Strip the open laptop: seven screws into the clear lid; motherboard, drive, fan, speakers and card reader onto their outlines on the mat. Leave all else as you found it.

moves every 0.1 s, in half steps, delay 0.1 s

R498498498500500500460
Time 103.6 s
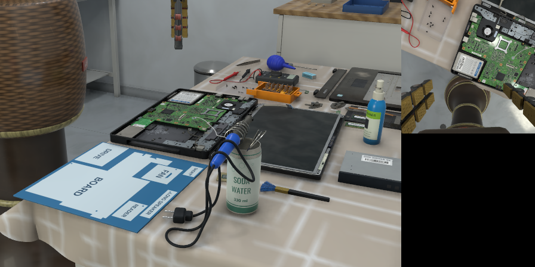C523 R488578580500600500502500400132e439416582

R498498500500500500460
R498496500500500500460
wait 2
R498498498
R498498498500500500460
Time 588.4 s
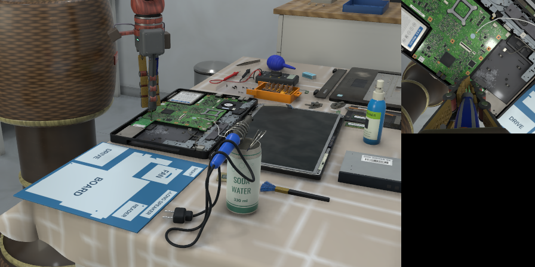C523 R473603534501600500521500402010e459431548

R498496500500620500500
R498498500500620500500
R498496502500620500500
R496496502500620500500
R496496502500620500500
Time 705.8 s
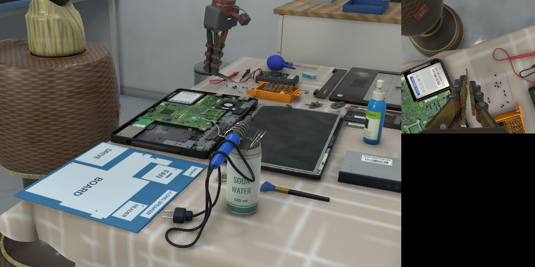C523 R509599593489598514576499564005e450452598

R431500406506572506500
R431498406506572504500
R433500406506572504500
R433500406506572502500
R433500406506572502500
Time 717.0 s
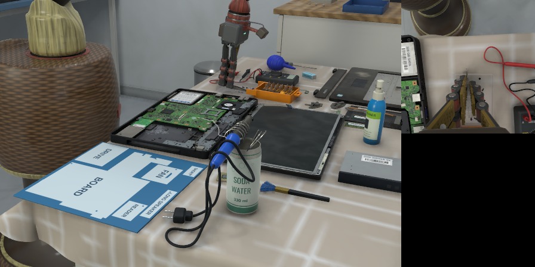C523 R523612608488599506544500590006e465463607

R498496498
hold
R498498498500500500495
hold
hold
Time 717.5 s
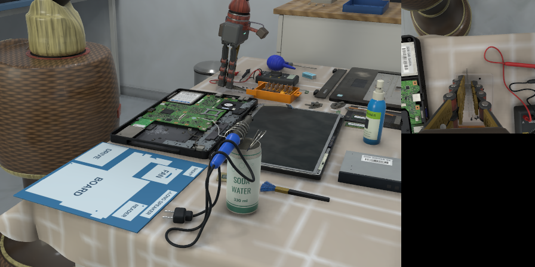C523 R523612607488599506544500590013e465462607

hold
hold
R498496500
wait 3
R498496498500500500506
hold
hold
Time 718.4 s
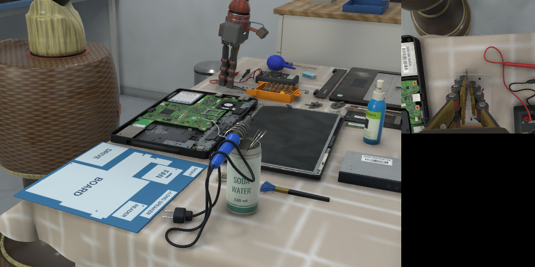C523 R523611607487599506544500590006e465462607

hold
hold
hold
R498498500500500500495
hold
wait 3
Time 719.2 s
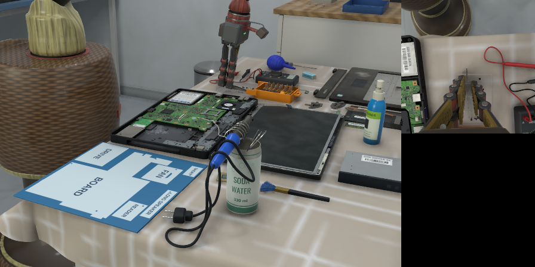C523 R523612608487599506544501590012e465463607

hold
hold
hold
R500496498500500498508
hold
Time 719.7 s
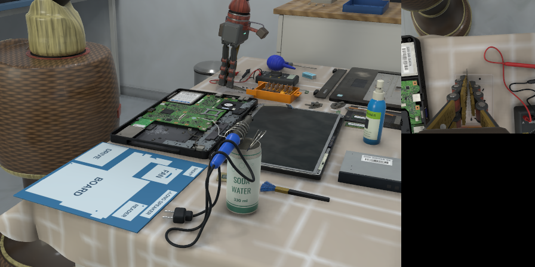C523 R523612608488599506544500590004e465462607

hold
R498498500
hold
hold
hold
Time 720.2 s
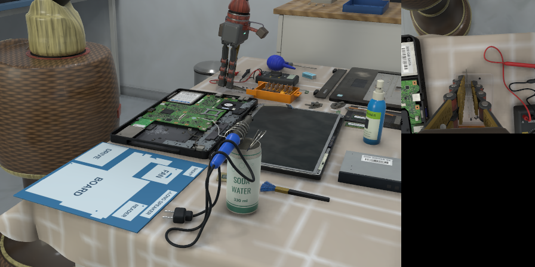C523 R523611607488599505544500590012e465462607

hold
R498496498500500500495
hold
hold
R498498500
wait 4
R494476500
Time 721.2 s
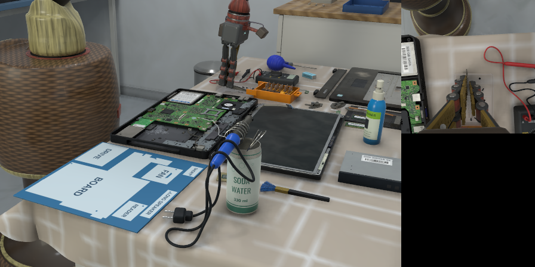C523 R523612608488599505544500590005e465462607

R490454499
R479434487502506500500
R468436464502512504500
R462456432504522506500
R461482404504530506500
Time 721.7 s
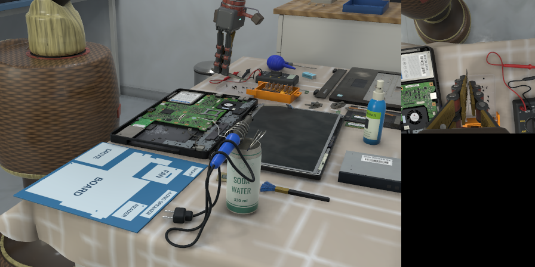C523 R518600603487599507549500587005e457456605

R458500390506534506500
R458502390504536506500
R456500391504536506500
R456498391504534506500
R456498389504534506500
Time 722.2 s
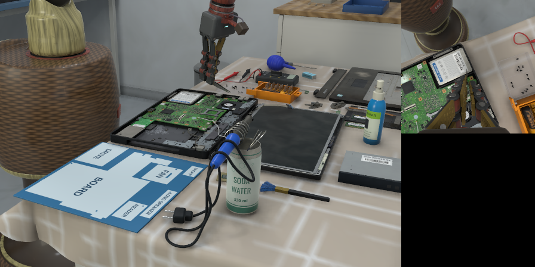C523 R507600577486598516573499569005e451455591

R458500390504534506500
R460500392504534506500
R462502396504532504500
R467504412504528504500
R474510432502522504500
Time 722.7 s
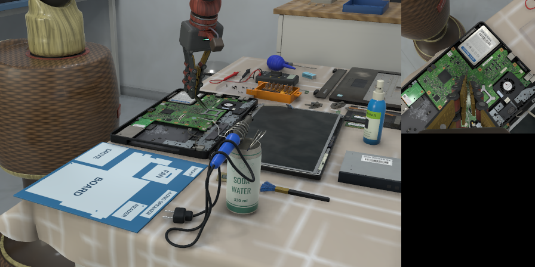C523 R497600549488596525589499545005e448457575

R486518459500512502500
R495526480
R498518494
hold
hold
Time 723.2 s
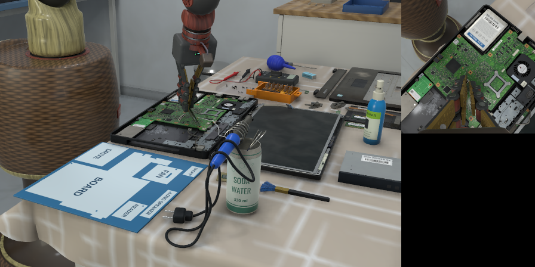C523 R494605541489596527593500538005e448461567

R498496502
hold
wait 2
R500496504
hold
hold
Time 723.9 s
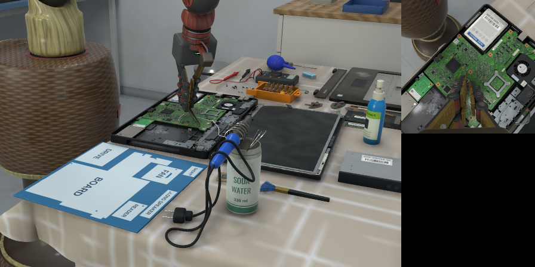C523 R494605542489596527593500538005e448461567

R498498502
hold
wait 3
R496498502
R496500504
R498502502
